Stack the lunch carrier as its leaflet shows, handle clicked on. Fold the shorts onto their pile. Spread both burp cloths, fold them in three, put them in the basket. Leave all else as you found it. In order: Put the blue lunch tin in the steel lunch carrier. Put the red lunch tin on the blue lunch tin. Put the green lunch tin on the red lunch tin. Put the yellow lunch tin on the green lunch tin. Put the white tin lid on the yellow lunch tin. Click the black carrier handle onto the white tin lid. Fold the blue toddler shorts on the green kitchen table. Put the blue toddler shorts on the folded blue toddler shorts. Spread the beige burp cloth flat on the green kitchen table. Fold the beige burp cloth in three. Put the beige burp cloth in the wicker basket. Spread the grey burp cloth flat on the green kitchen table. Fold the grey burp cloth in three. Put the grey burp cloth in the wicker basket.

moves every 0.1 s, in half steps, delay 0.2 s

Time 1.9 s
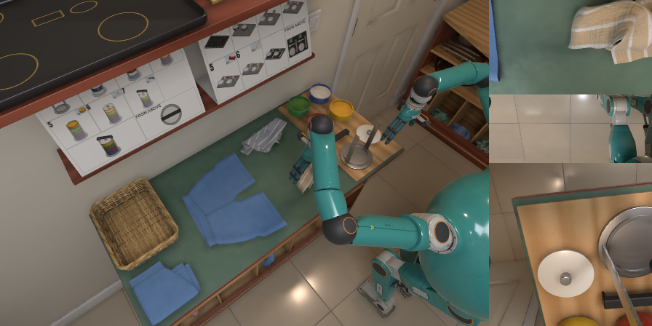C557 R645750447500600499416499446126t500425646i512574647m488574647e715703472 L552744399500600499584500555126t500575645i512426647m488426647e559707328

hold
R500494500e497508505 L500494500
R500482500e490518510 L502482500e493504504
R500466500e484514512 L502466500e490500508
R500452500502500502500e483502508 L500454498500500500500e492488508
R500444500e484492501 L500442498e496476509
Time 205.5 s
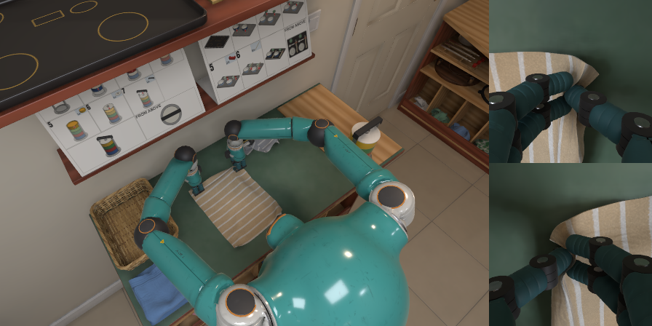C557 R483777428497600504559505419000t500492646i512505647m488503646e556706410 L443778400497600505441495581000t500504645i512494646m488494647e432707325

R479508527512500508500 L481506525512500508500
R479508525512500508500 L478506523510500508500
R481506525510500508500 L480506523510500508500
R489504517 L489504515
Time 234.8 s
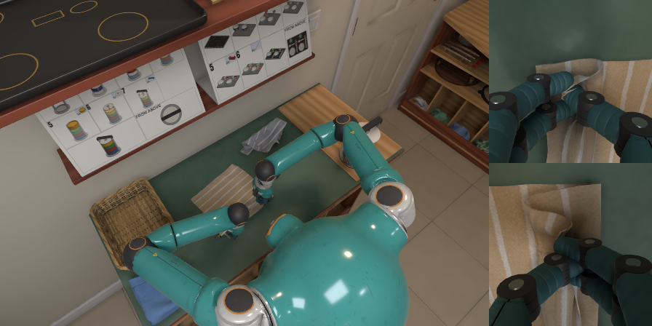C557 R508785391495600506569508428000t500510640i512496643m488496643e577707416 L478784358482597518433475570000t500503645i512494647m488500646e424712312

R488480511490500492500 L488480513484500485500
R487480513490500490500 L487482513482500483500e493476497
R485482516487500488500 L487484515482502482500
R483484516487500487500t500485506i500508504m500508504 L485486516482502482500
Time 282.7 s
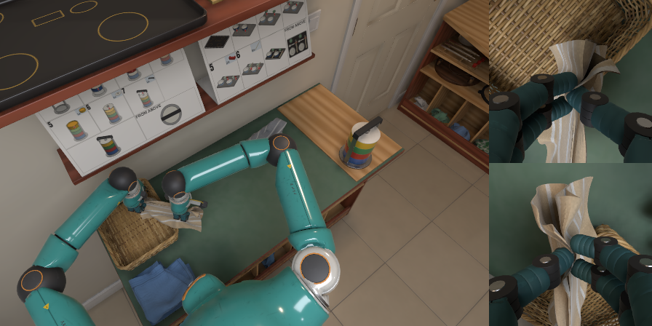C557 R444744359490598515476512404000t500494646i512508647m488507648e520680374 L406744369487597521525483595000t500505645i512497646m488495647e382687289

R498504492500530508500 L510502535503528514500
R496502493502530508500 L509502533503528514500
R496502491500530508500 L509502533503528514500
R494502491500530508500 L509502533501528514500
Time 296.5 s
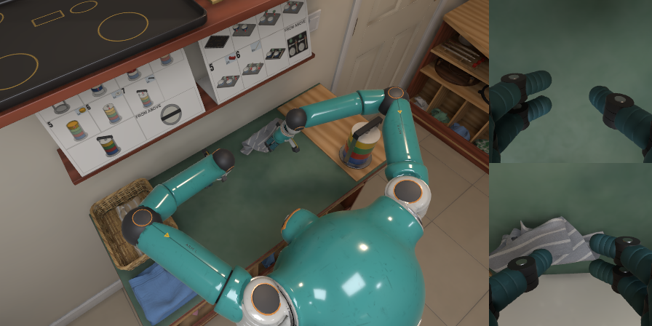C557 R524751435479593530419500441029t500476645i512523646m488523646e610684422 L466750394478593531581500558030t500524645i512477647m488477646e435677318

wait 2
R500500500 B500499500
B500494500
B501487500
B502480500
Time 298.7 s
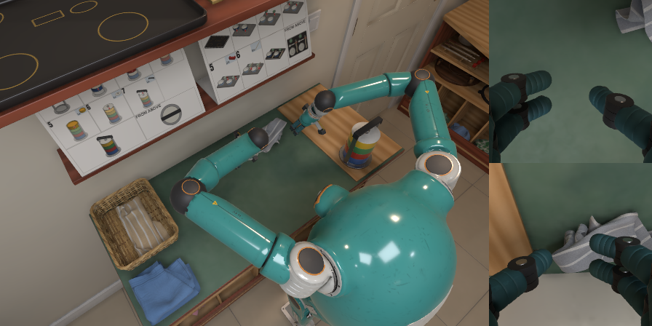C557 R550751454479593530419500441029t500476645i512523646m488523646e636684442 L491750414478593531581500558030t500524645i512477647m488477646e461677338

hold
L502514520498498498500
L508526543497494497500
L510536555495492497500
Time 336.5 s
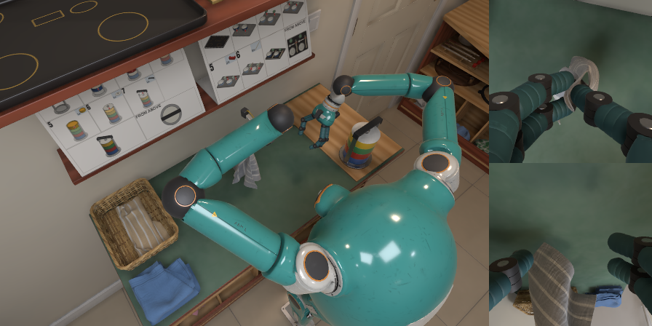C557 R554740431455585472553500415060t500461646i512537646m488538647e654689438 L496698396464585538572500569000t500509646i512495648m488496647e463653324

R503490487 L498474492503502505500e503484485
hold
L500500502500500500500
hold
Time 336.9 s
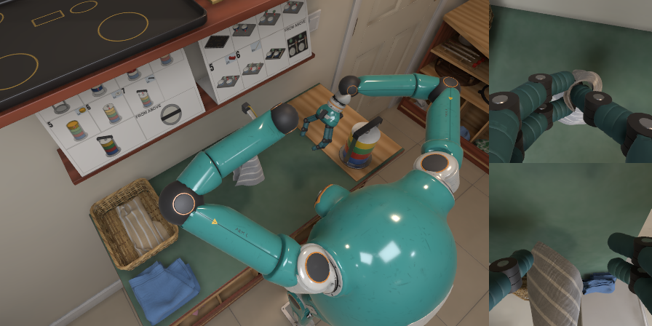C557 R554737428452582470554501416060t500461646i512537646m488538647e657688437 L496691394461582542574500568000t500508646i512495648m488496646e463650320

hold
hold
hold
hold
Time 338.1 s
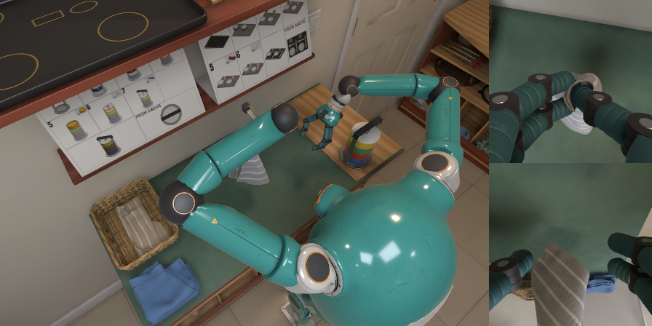C557 R554737428452582469554500416060t500461646i512537646m488538647e656688437 L496691394461582542573500568000t500508646i512495648m488496646e463650320

hold
hold
hold
hold
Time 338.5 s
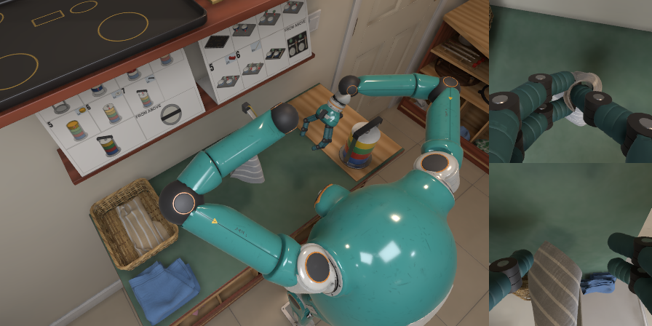C557 R554737428452582469554500416060t500461646i512537646m488538647e656688437 L496691394461582542573500568000t500508646i512495648m488496646e463650320

hold
hold
hold
hold
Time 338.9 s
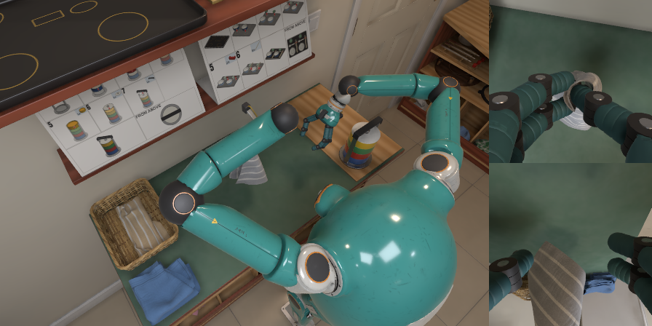C557 R554737428452582469554500416060t500461646i512537646m488538647e656688437 L496691394461582542573500568000t500508646i512495648m488496646e463650320

hold
hold
hold
hold
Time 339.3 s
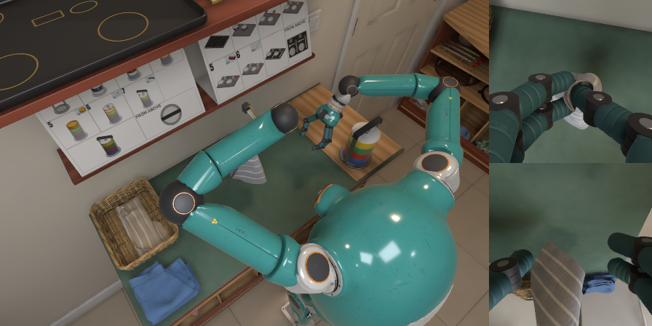C557 R554737428452582469554500416060t500461646i512537646m488538647e656688437 L496691394461582542573500568000t500508646i512495648m488496646e463650320

hold
hold
hold
hold
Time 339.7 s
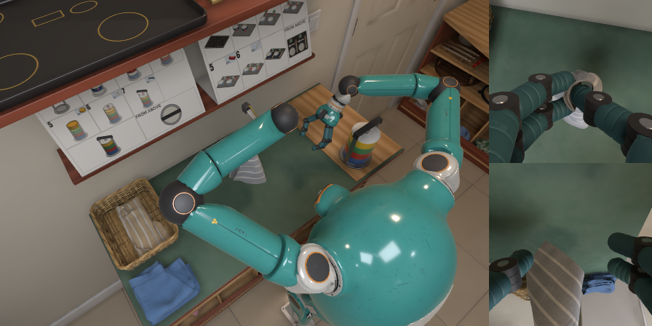C557 R554737428452582469554500416060t500461646i512537646m488538647e656688437 L496691394461582542573500568000t500508646i512495648m488496646e463650320

hold
hold
hold
hold
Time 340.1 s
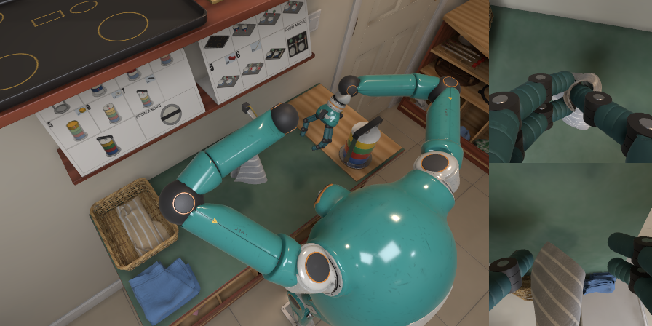C557 R554737428452582469554500416060t500461646i512537646m488538647e656688437 L496691394461582542573500568000t500508646i512495648m488496646e463650320

hold
hold
hold
hold
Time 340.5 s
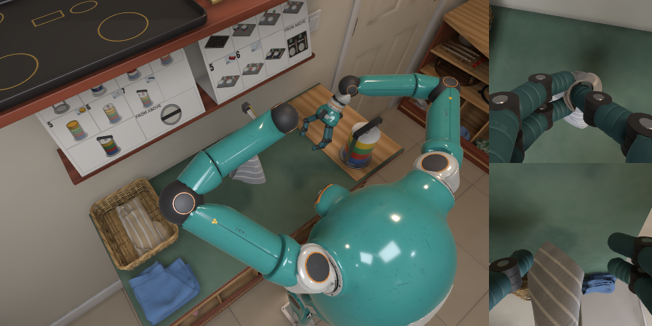C557 R554737428452582469554500416060t500461646i512537646m488538647e656688437 L496691394461582542573500568000t500508646i512495648m488496646e463650320

hold
hold
hold
hold
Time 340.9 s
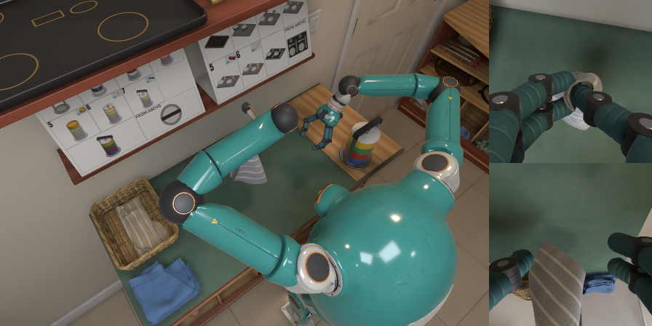C557 R554737428452582469554500416060t500461646i512537646m488538647e656688437 L496691394461582542573500568000t500508646i512495648m488496646e463650320

hold
hold
hold
hold
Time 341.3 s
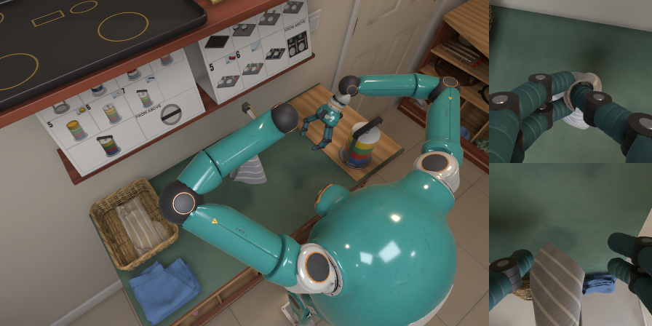C557 R554737428452582469554500416060t500461646i512537646m488538647e656688437 L496691394461582542573500568000t500508646i512495648m488496646e463650320

hold
hold
hold
hold
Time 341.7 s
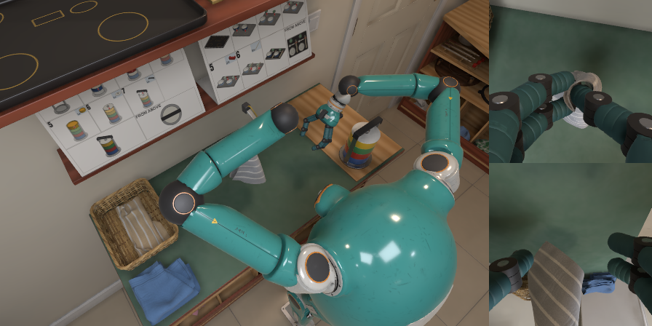C557 R554737428452582469554500416060t500461646i512537646m488538647e656688437 L496691394461582542573500568000t500508646i512495648m488496646e463650320

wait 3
L517502504500506500500
L537504508500510500500
L545504510500512500500
L545504510500512500500
L543504511500512500500
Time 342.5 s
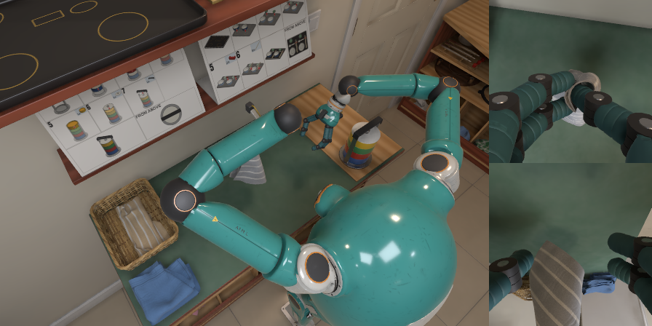C557 R554737428452582469554500416060t500461646i512537646m488538647e656688437 L501692395463582544577500564000t500508646i512495648m488496646e465650324

L543504511500512500500
L541508509500512500500
L536516506500512498500
L518528500497512497500
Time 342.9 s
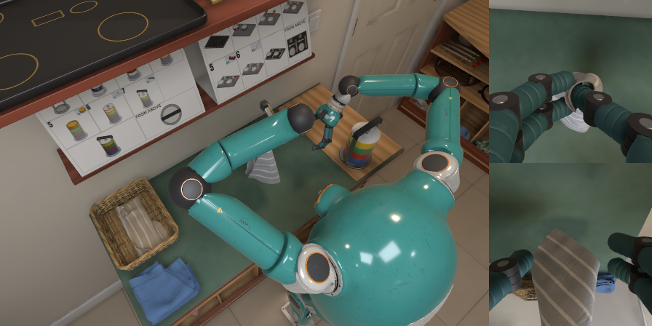C557 R554737428452582469554500416060t500461646i512537646m488538647e656688437 L510693398467582547582500557000t500508646i512495648m488496646e468649330

L499538496495512497500
L484540493495510497500e480518484
L474536492493506495500
L470532492493504495500
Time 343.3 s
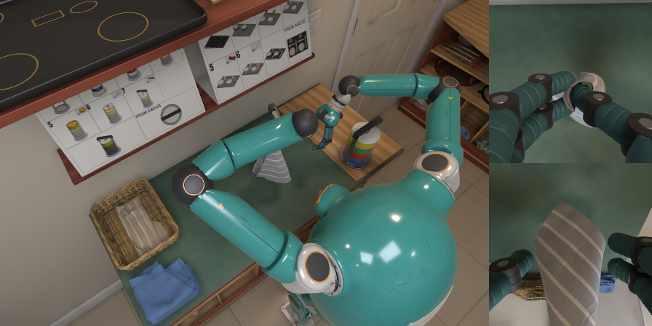C557 R554737428452582469554500416060t500461646i512537646m488538647e656688437 L513699398473584547587500550000t500508646i512495648m488496646e466653329

L468528493493504497500
L465530491493506497500
L465530491493506497500
R500500500 L466528493493504497500
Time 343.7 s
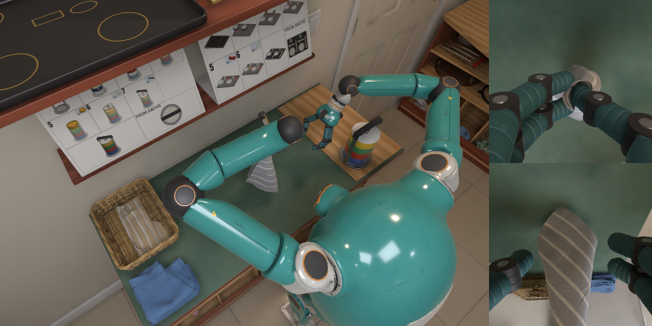C557 R554737428452582469554500416060t500461646i512537646m488538647e657688437 L507706396477587544589500546000t500508646i512495648m488496646e460658324

L468528493493504497500
L466530493493504497500
L465530491493504495500
L465530491493504495500
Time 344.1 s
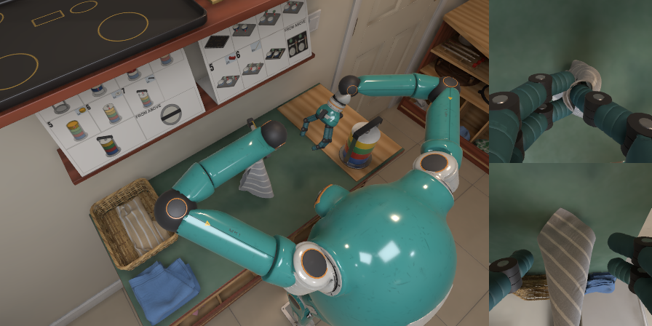C557 R554737428452582469554500416060t500461646i512537646m488538647e657688437 L500713394480589540590500543000t500508646i512495648m488496646e457662318

L466528493495502497500
L466528493496502499500
L468528493494502499500
L466528493493502497500
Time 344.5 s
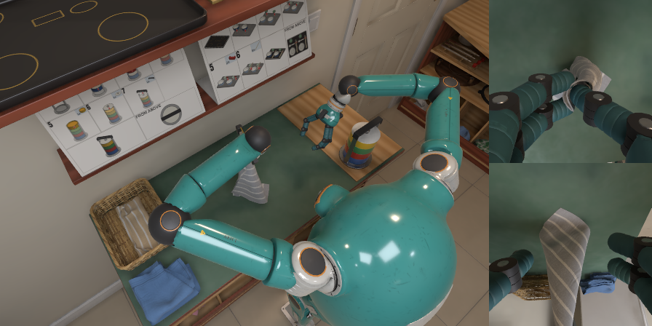C557 R554737428452582469554500416060t500461646i512537646m488538647e657688437 L492719392484592537591500541000t500508646i512495648m488496646e454667313

L466530493493502497500
L466530493495502497500
L466530493495502497500
L468528493493502497500e497506484
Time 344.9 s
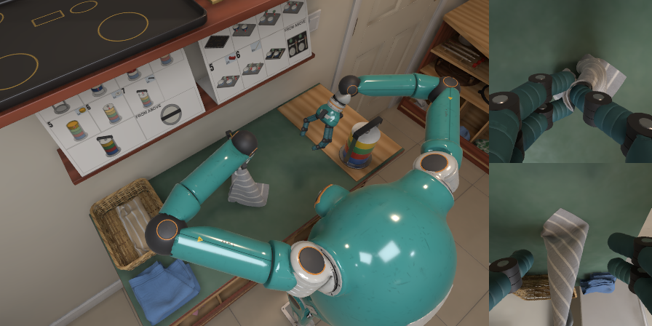C557 R554737428452582469554500416060t500461646i512537646m488538647e657688437 L485726390486594532592500540000t500508646i512495648m488497646e452670309

L470524494
L483512498498500500500
L495506497
hold
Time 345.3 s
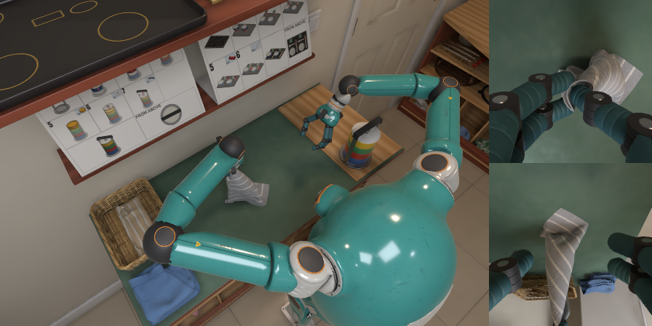C557 R554737428452582469554500416060t500461646i512537646m488538647e656688437 L478732389488595529592500539000t500508646i512495648m488497646e451672306

hold
hold
R481516490505490495500t500502500i500499500m500498499
R461532482510482490500t500510500i500495500m500490499e435508521
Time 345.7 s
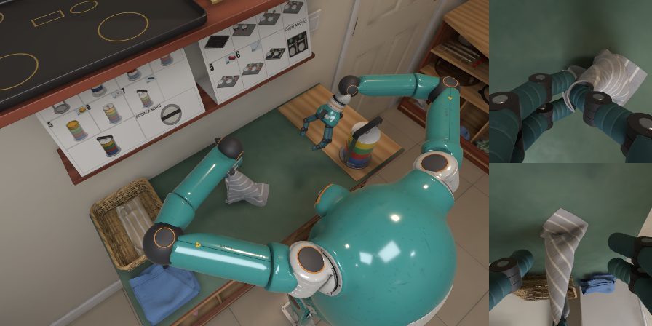C557 R554737428452582469554500416060t500461646i512537646m488538647e656688437 L478732389488595529592500539000t500508646i512495648m488497646e451672306

R450542476515476486500t500505500m500490500
R445542473517474484500t500505500i500495500m500495500 L498500500
R446546471517474484500t500504500i500495500m500496500
R446544471517474484500i500495500
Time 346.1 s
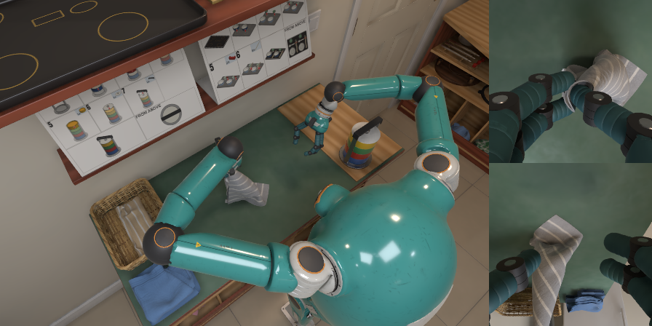C557 R545746423465589471568502426047t500467646i512533646m488530647e639691442 L478732389488595529592500539000t500508646i512495648m488497646e451672306

R447544473517474484500t500501500i500499500m500499500
R445546471517472486500t500509498i500494499m500493499
R447546473517472486500t500501500i500498500m500499500
R449546472517474486500t500509498i500494499m500494499e402506481 L500500500500500498500
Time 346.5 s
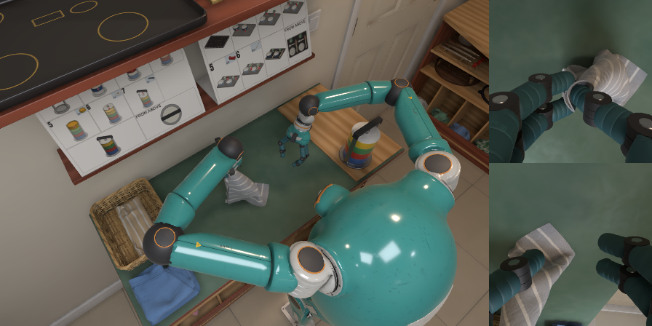C557 R533756417482596477582502442041t500471645i512529646m488528646e617695442 L478732389488595529592500539000t500508646i512495648m488497646e451672306

R451546474518474490500t500497501i500500501m500502501e411504477
R452548476519472494500
R454548477519472494500
R456550479519472494500i500501500m500502500
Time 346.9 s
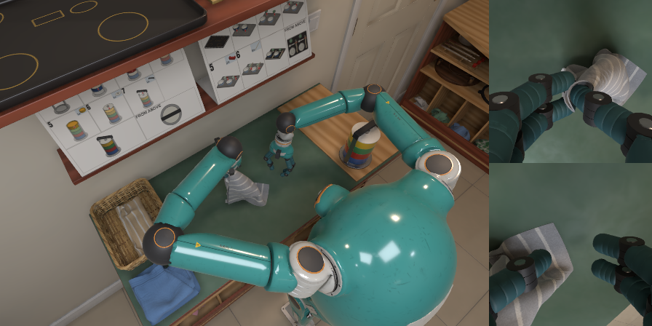C557 R523766411494599488592501461036t500474645i512527647m488526647e597697437 L478732389488595529592500539000t500508646i512495648m488497646e451672306

R463542482515476495500
R470532484511480495500
R484518491508488498500
hold
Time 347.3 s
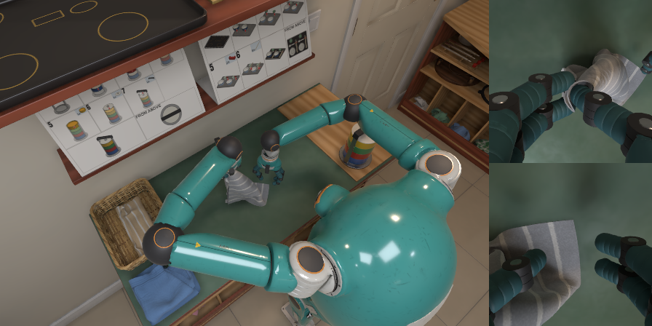C557 R515776408500600499598499479039t500472646i512528647m488528647e584700430 L478732389488595529592500539000t500508646i512495648m488497646e451672306

R500500500
hold
R500502500
R496514499
R493526497
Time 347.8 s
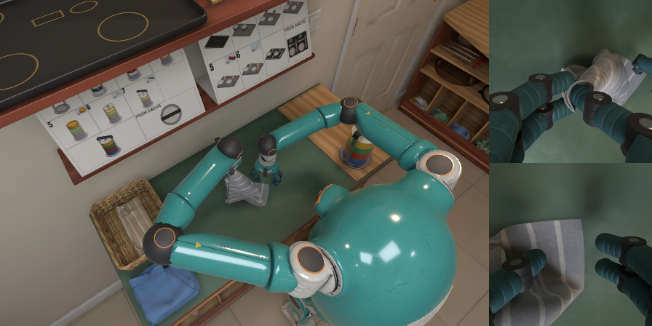C557 R514777407500600500598500481039t500472646i512528647m488528647e583700429 L478732389488595529592500539000t500508646i512495648m488497646e451672306

R491530496
R493528497
R495522497
R496518499
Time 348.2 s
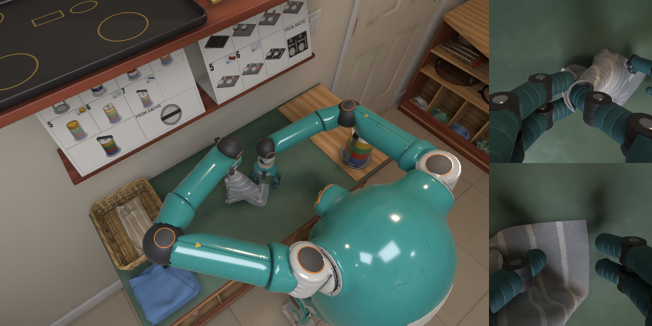C557 R512782407500600500598500481039t500472646i512528647m488528647e581704427 L478732389488595529592500539000t500508646i512495648m488497646e451672306

R498516500
R500516498
hold
R500502500
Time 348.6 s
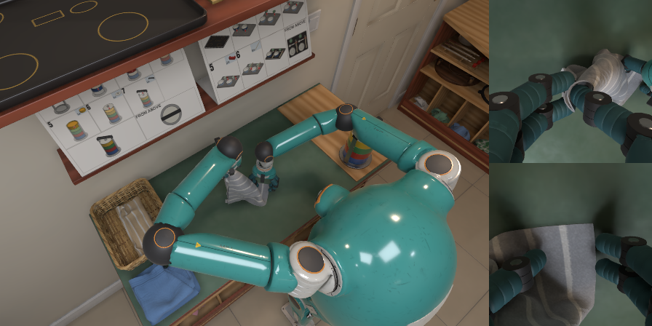C557 R512786407500600500598500481039t500472646i512528647m488528647e580707426 L478732389488595529592500539000t500508646i512495648m488497646e451672306

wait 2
Rt500506500i500495500m500495500
hold
Ri500495500m500495500
Rt500506500i500495500m500495500
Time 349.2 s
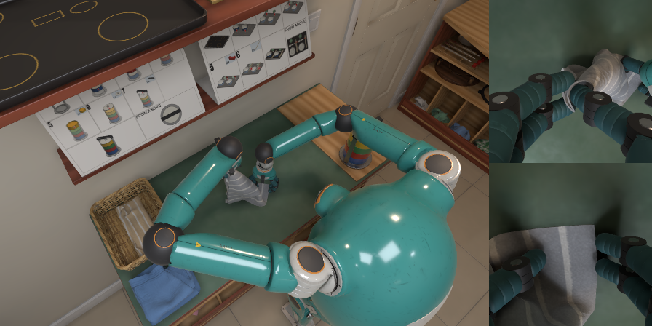C557 R512787406500600500598500481035t500474646i512526647m488526647e580707426 L478732389488595529592500539000t500508646i512495648m488497646e451672306

Rt500506500i500495500m500495500
Ri500495500m500495500
Rt500506500i500495500m500495500
Rt500505500i500495500m500495500
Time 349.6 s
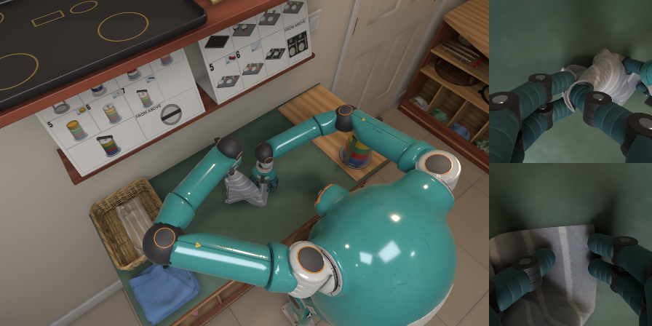C557 R512787406500600500598500481022t500481646i512520647m488520647e580707426 L478732389488595529592500539000t500508646i512495648m488497646e451672306

Rt500505500i500495500m500495500
Rt500506500i500495500m500495500
Rt500505500i500495500m500495500
Rt500505500i500495500m500495500
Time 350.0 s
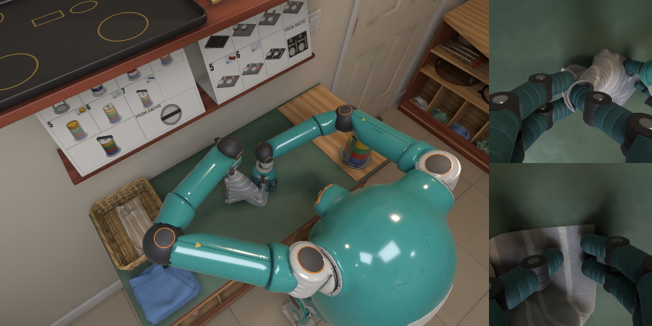C557 R512787406500600500598500481011t500487646i512515647m488515647e580707426 L478732389488595529592500539000t500508646i512495648m488497646e451672306

Rt500506500i500495500m500495500
Rt500505500i500495500m500495500
Rt500506500i500495500m500494500
Rt500505500i500495500m500494500
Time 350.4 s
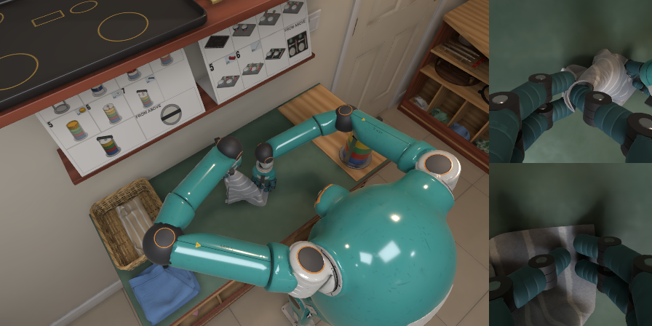C557 R512787406500600500598500481000t500493646i512509647m488509647e580707426 L478732389488595529592500539000t500508646i512495648m488497646e451672306

Ri500494500m500494500
Ri500494499m500494499
Rt500509496i500493497m500493497
Rt500520489i500485492m500484492
Rt500529479i500477486m500476486
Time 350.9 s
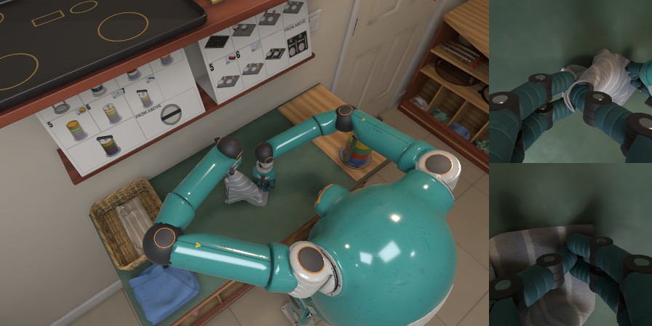C557 R512786406500600500598500481000t500497647i512504647m488504648e580707426 L478732389488595529592500539000t500508646i512495648m488497646e451672306

Rt500530478i500476486m500475485
hold
Rt500524482
Rt500523483i500481489m500481489
Rt500493503i500505502m500506502
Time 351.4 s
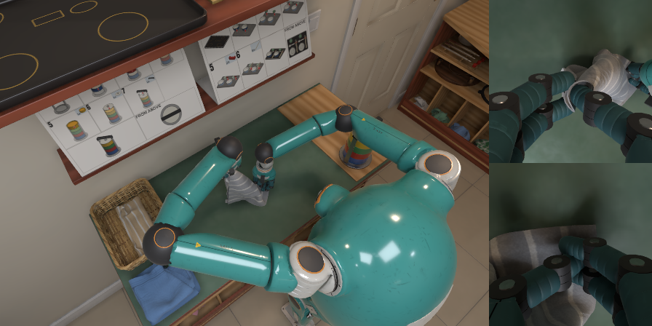C557 R512787406500600500598500481000t500504643i512499644m488498645e580707426 L478732389488595529592500539000t500508646i512495648m488497646e451672306

Rt500491503
hold
Rm500503501
Rt500495502
Rt500496501i500502501m500502501
Rt500495501i500503501m500503501
R500498500t500493502i500504502m500504502
R500488498t500494502
R499478496t500494501i500504501m500504501
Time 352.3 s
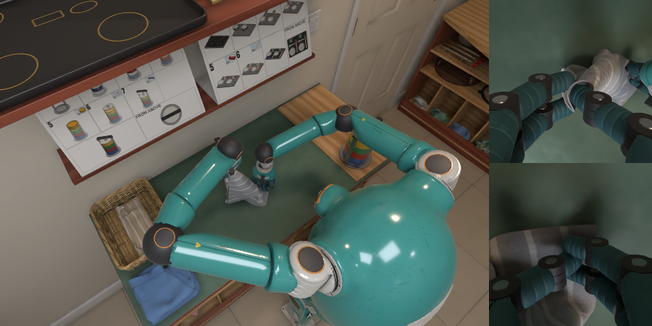C557 R512786406500600500598500481000t500500642i512501645m488500645e580707426 L478732389488595529592500539000t500508646i512495648m488497646e451672306

R499474496m500505501
R499476496
R500476498
R500478498i500505502
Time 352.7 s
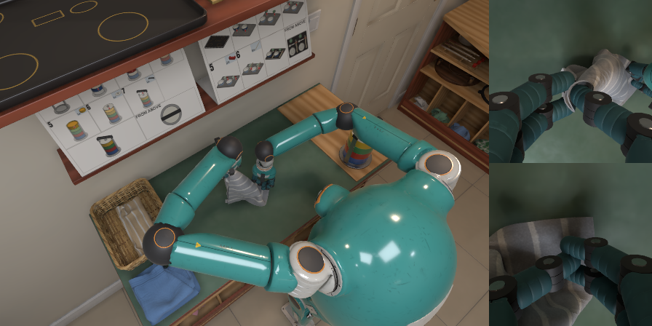C557 R512781406500600500598500481000t500499641i512500644m488500644e580704427 L478732389488595529592500539000t500508646i512495648m488497646e451672306

Rm500506503
Rt500494502i500506503
R500500500m500507503
Rt500493501
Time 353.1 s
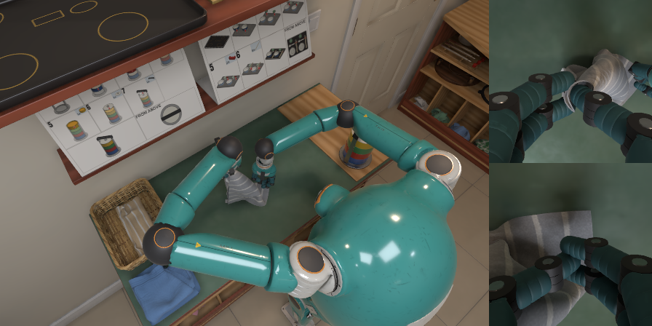C557 R512779405500600500598500481000t500499641i512501645m488500645e581702427 L478732389488595529592500539000t500508646i512495648m488497646e451672306

Ri500507502
Rt500488502i500512503m500512503e498492500
R500504502t500477504i500523505m500524505
Rt500469504i500531504m500531504
R500504502t500476502i500524501m500524501
R500504502t500487500i500514499m500514499
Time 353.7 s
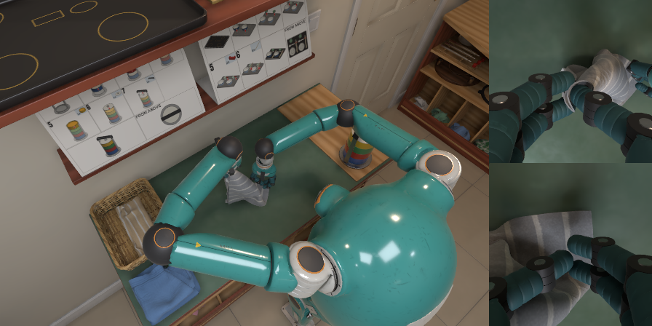C557 R512779405500600500598500481013t500484643i512514648m488514648e580702427 L478732389488595529592500539000t500508646i512495648m488497646e451672306

R500506502t500496500i500505498m500505498
Rt500501500i500500499m500500499
R500504500
R500504500t500502501i500498500
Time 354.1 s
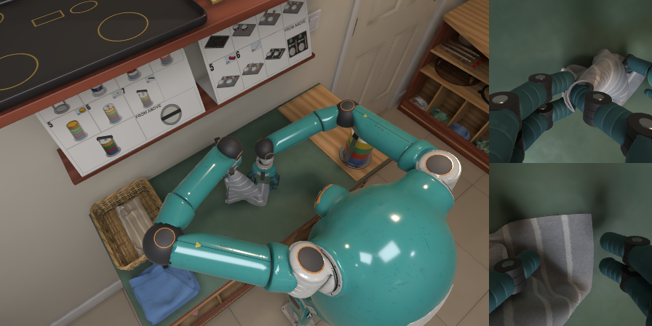C557 R512780406500600500598500481048t500467644i512532648m488532648e580702427 L478732389488595529592500539000t500508646i512495648m488497646e451672306

R500504502m500498500
Rt500501501
Rt500501500i500499499
Rt500501500
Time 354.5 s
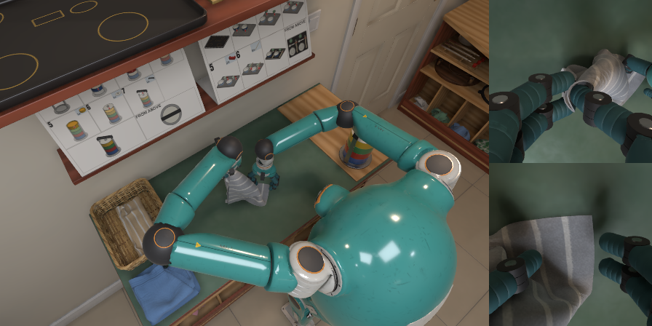C557 R512781406500600500598500481045t500469645i512530647m488530647e580703427 L478732389488595529592500539000t500508646i512495648m488497646e451672306

Rm500499499
R502502500t500501500i500499500
R500508500
R500518502
R500520502
R500518500
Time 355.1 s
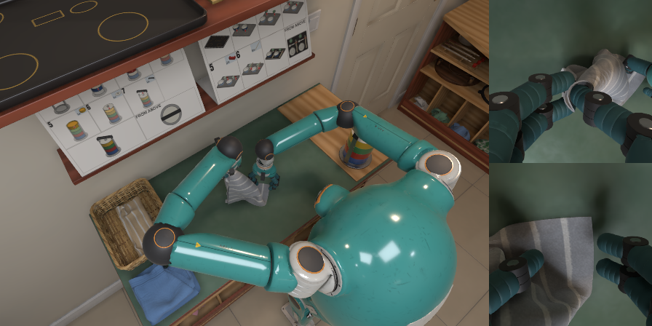C557 R512782406500600500598500481042t500470645i512529647m488529646e581704427 L478732389488595529592500539000t500508646i512495648m488497646e451672306

R498514500
R500512500
R500510500
R500510500
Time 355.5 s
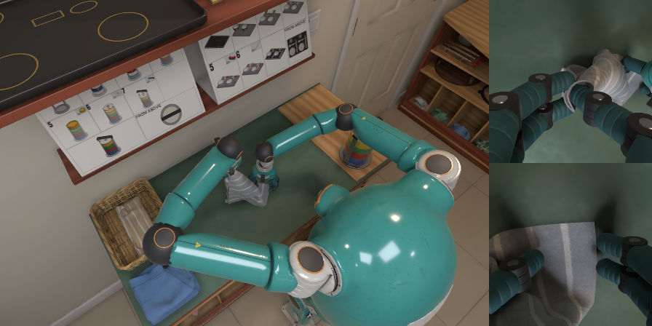C557 R512786407500600500598500481042t500470645i512528647m488529646e580706426 L478732389488595529592500539000t500508646i512495648m488497646e451672306

hold
hold
R500502500
R500504500
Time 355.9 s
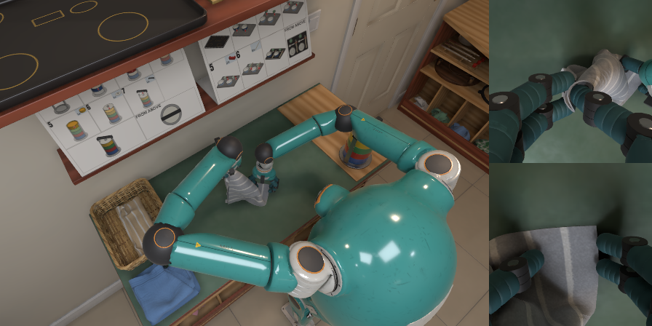C557 R512787406500600500598500481041t500470645i512528647m488529646e580707426 L478732389488595529592500539000t500508646i512495648m488497646e451672306

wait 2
Rt500504500i500495500m500495500
hold
Rt500504500
Rt500504500i500495500m500495500
Rt500504500i500495500m500496500
Rt500504500m500496500
Rt500504500i500494500m500496500
